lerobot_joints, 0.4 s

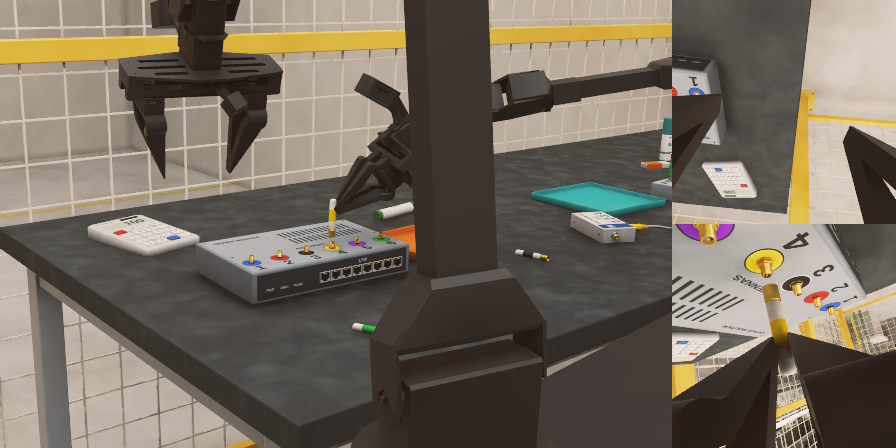R joints 43 55 45 26 29 -32, 569 59 104, 42 68 -60, -85 53 0, 7. L joints 17 9 91 1 62 -1, 504 330 202, 29 -10 -95, 31 95 0, 66. Camera -217 846 376, 69 -68 -26, -70 -71 2
{"right_j1.pos": 42.7, "right_j2.pos": 55.4, "right_j3.pos": 45.3, "right_j4.pos": 26.0, "right_j5.pos": 29.5, "right_j6.pos": -32.3, "right_grip.pos": 11, "left_j1.pos": 17.3, "left_j2.pos": 9.1, "left_j3.pos": 90.7, "left_j4.pos": 0.6, "left_j5.pos": 62.2, "left_j6.pos": -1.2, "left_grip.pos": 100}

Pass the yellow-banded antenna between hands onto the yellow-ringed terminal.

{"right_j1.pos": 42.7, "right_j2.pos": 55.9, "right_j3.pos": 45.1, "right_j4.pos": 26.1, "right_j5.pos": 29.5, "right_j6.pos": -32.4, "right_grip.pos": 0, "left_j1.pos": 17.3, "left_j2.pos": 9.1, "left_j3.pos": 90.7, "left_j4.pos": 0.6, "left_j5.pos": 62.2, "left_j6.pos": -1.2, "left_grip.pos": 100}
